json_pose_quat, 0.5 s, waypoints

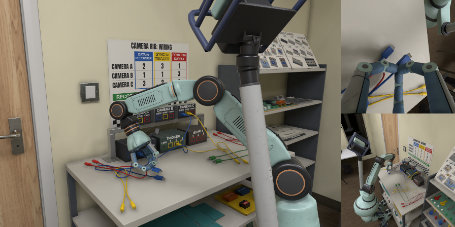R 356 266 903, -51 -20 -84, -69 67 26, 1, tips 0 -9 132, 6 3 131, -8 6 133. Base. Camera -403 773 1296, 77 -61 -20, -62 -79 0
{"arm": {"position": [0.356, 0.266, 0.903], "rotation": [0.286, 0.403, -0.869, -0.016], "gripper": 0.001, "thumb": [0.000, -0.009, 0.132], "index": [0.006, 0.003, 0.131], "middle": [-0.008, 0.006, 0.133]}, "base": [0.000, 0.000, 0.000]}

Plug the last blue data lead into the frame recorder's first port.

{"arm": {"position": [0.379, 0.266, 0.916], "rotation": [0.204, 0.186, -0.957, 0.088], "gripper": 0.000, "thumb": [0.000, -0.005, 0.129], "index": [0.002, 0.001, 0.129], "middle": [-0.002, 0.001, 0.128]}}
